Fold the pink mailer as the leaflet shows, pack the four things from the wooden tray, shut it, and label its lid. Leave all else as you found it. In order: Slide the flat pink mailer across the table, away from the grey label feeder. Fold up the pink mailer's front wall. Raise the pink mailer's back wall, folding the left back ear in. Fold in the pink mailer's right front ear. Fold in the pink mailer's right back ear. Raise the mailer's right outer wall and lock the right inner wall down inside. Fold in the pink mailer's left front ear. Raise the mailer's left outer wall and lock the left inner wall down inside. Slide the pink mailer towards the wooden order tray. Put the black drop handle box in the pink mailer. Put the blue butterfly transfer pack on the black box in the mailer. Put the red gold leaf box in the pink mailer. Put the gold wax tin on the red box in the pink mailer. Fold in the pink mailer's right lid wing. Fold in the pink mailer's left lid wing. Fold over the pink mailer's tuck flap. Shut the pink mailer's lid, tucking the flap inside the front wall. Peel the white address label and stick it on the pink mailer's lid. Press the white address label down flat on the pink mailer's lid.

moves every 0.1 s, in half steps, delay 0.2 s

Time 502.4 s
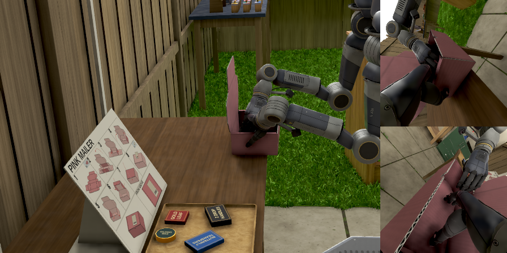C520 R547697742469595502485497401096t516486623i522606624m504607625r487607622l472604602e632676775 L538689706444581519477506403004t518459621i520441623m504440622r488437622l473435609e625678660

Li499515494m500509497
Lt503471485r500502500l500501500
Rt508516504i502485504
hold
L498500507t502474487i500513495m501508497r500506498
L498514507t501480491i500510496m501506497r500505498
L498532507t500484494i499507498m500505498r500503499
Rt508516504 L498548505t500487496i499506499m500503499r500502499
Rt508516504 L496558506t501486495i500504499m500501501
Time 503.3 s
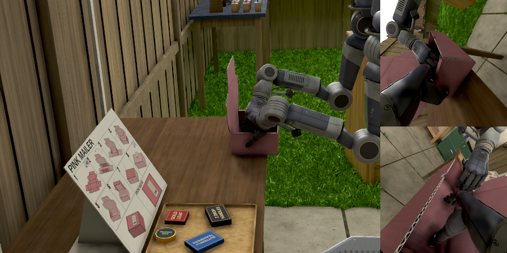C520 R547697742469595503485498401096t515487623i521606624m504607625r487607622l472604602e632676775 L538689707443580519476507403004t517460622i521442623m505441623r487441622l473438609e625678660

L496544506t504487495i501503499m500500501
Lt504487495i501501499
Lt505489496
Rt509515504
Lt505490497i500501500
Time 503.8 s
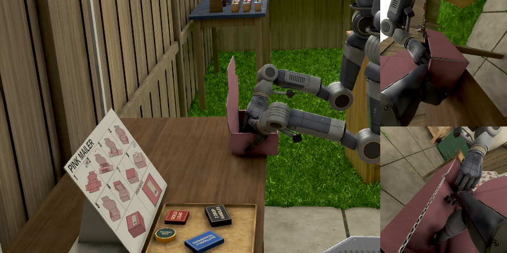C520 R547697742469595503485498401096t515487623i521606624m504607625r487607622l472604602e633676775 L538694707443580519477507403005t511461622i521441624m504441624r487441621l473438609e627679660

R501536504
hold
Lt505490497m500499500
L495522504t506485495i500503499m500501500
L495508504t507473488i499510496m500505498r501503499
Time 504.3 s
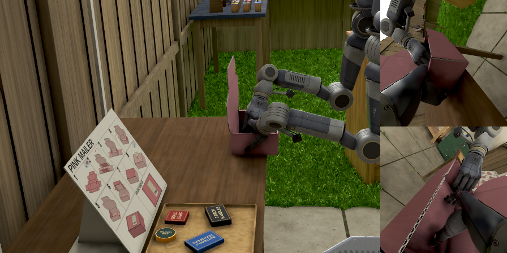C520 R547697742469595503485498401096t514487623i521606624m504607625r487607622l472604602e633676775 L538694707444581519477507403006t511462622i521441624m504441624r487441621l473438609e627679660

L495494504t509466482i499514494m500507497r501504498
L496492506i499514494r501505498
Lt508466481i499516494m501508497l499502500
Rt508516504 Lt507466481
hold
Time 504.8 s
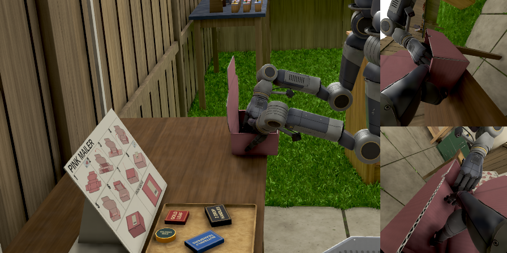C520 R547697742469595503485498401096t515487623i521606624m504607625r487607622l472604602e633676775 L538694707445581518477506403004t513460622i521442623m504441624r488441621l473438609e626679660

Li500516493l500501500
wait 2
L498508505t506468483i499514494m500507497
L498522505t504474488i499510496m500505498r500503499l501502499
L498534505t504478491i500508497m499503499
L498544505t505481493i500506498r500502499
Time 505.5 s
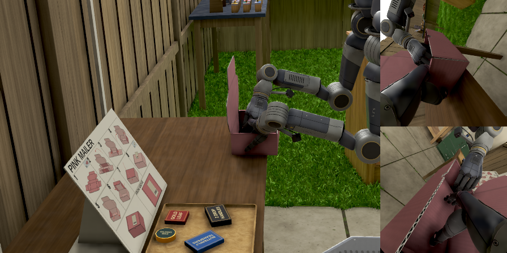C520 R547697742469595503485498401096t515487623i521606624m504607625r487607622l472604602e633676775 L538694707443580519477506403004t512461623i520442624m505442624r488441621l472440609e627679660

L495552504t506483494i500504498m500502499l500501500
Ri504485504 L495558504t506485494m500501499
L495558504t506486495i500503499r500501500l501500500
Li500502500m500501500l501501500
Rt509514504 Lt506487496
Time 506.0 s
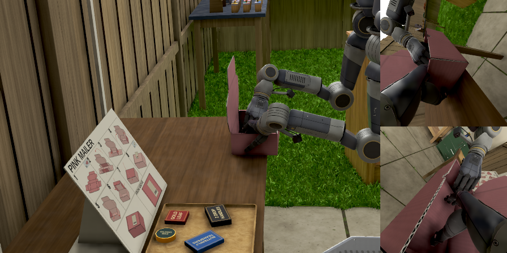C520 R547697742468595503484498401096t514488623i520606624m504607625r487607622l472604602e633676775 L538695707444581518478507403005t510462623i520442623m504441624r488441621l472440609e627678660

hold
Rt509514503 Lt506488496
Ri505485504
R499528503499500492500 L494552502t507485495i500503499
R501496504492508486500 L495540504t507482494i500505498m500502499r500502499
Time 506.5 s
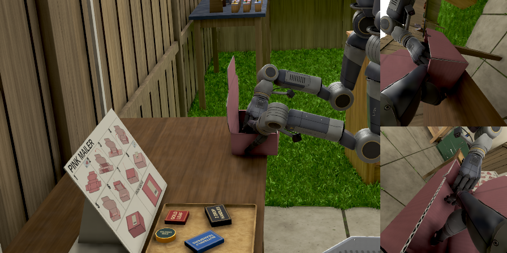C520 R547697742468595503484498401096t514488623i520606624m504607625r487607622l472604602e633676775 L539695707446582518478507403006t510462623i520442624m504441624r487441621l472441609e626678660

R504456505486518482500 L493526505
R509422505485524482500t507507502 L493512505
R516406507485526482500t497493499i497509498 L495500504t507482493
R519406510484526481500t494488498i496513497 L497498503
R523412515484524481500t494490497i496512497
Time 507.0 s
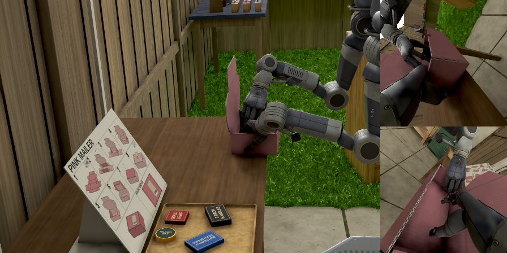C520 R549685743481598498470492405084t522500626i525592628m504607625r487607622l472604602e629675776 L538695707446582518477507403005t511461623i521442624m504441624r487441621l473440609e626679660

R531430531486524482500
R539448551486524482500t498498499 Lt505483494
R542464567485524482500
R543472578485526482500
R543480582486526482500e515500533
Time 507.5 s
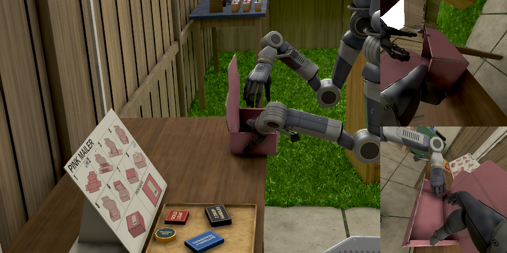C520 R557666752496599486446486417096t515488623i521605624m504607625r487607622l472604602e624673778 L537694708444581519476507403005t511461623i521441624m504441624r487441621l473440609e626679660

R542482585486524482500e519496548
R539484588486524482500e521494554
R538488586486524482500e527492558
R536490587486524482500e535488568
R535488585486524482500e540484570
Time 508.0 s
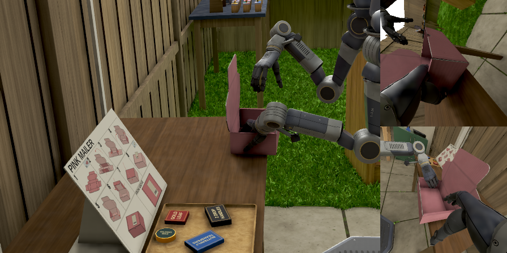C520 R569660774507596472426486435096t515488623i521606624m504607625r487607622l472604602e629672788 L537694708444581519477507403005t511461623i521441624m504441624r487440621l473440609e626679660

R531490574487520484500e538482558
R525492557491516488500e529486542
R514496529495508493500e517492521
R505498507
hold
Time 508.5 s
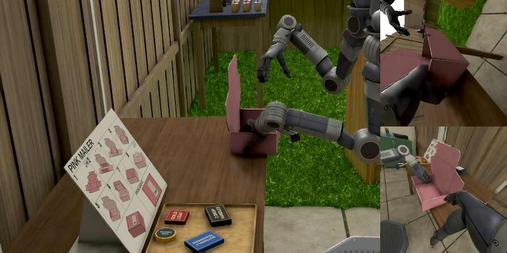C520 R577657793513590459413491451096t515488623i521606624m504607625r487607622l472604602e638668804 L538694708444581519477507403005t511461623i521441624m504441624r487440621l473440609e626679660

hold
Lm500504498
hold
R504500499
hold
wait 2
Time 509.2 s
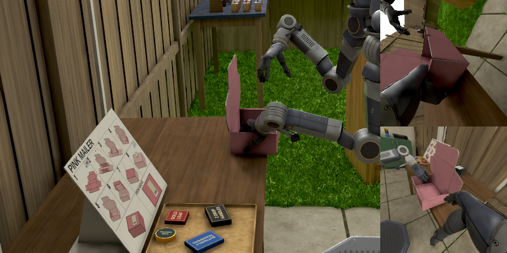C520 R578657793514590459413491451096t515488623i521606624m504607625r487607622l472604602e639668805 L538694708444581519477507403005t511461623i521441624m504441624r487440621l473440609e626678660

hold
Lt505484494 B501503500
Ll499502500 B504511500
R500498496 B507523500
Lt504483493i500509497m501505498 B510534500
Ll500501500 B513544500
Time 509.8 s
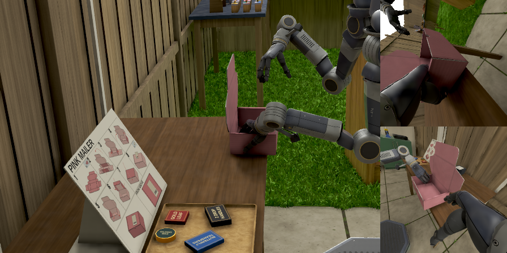C520 R577657792514590459413491451096t515488623i521606624m504607625r487607622l472604602e638668803 L537694706444581519476506403005t511461623i521441624m504441624r487441621l472441609e626678658

B515551500
B517556500
B518560500
B518562500
Lt501483494 B518561500
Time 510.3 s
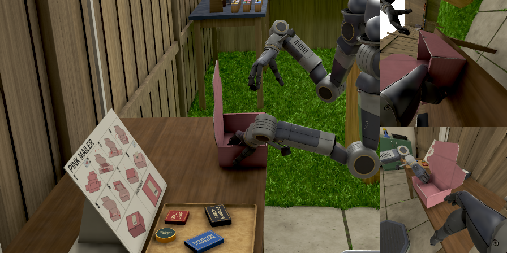C520 R564657765514590459413491451096t515488623i521606624m504607625r487607622l472604602e627668780 L524694680444581519477507403005t513460623i521440625m505441624r487442621l472442609e615678635

B517558500
B516554500
R503500501 B514547500
B512538500
B509529500
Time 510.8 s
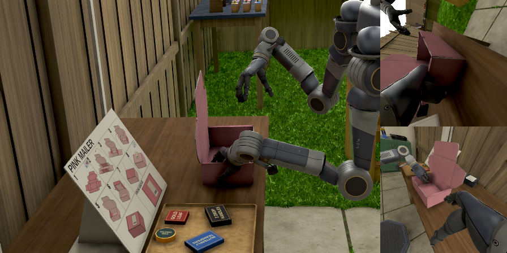C520 R550657735514590459413492451096t515488623i521606624m504607625r487607622l472604602e613668749 L510694649445581519477507403005t512460623i521440625m505441624r487442621l472442609e600678604

B505518500
B502507500
Lt501484493i499511496
hold
hold
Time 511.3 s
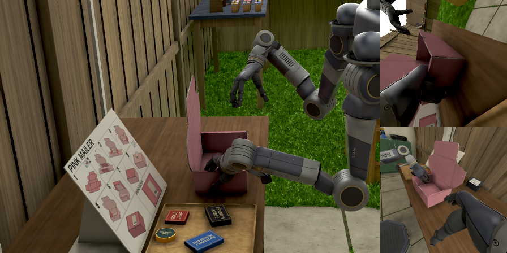C520 R545657724514590459413492451096t515488623i521606624m504607625r487607622l472604602e606668736 L505694639445581519477507403005t512460623i521440625m505441624r487442621l472442609e594678591

hold
hold
hold
hold
hold
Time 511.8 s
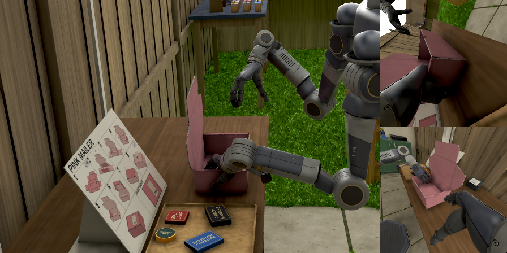C520 R545657725514590459413491451096t515488623i521606624m504607625r487607622l472604602e606668736 L505694639445581519477507403005t512460623i521440624m505441624r487442621l472442609e594678592

L502500499500500500500
hold
Lt500490497i500506498m500503499r500501500
Lt500499500i500501500m500501500r500501500
Lt500501500i500498500m500499500r500499500l500499500
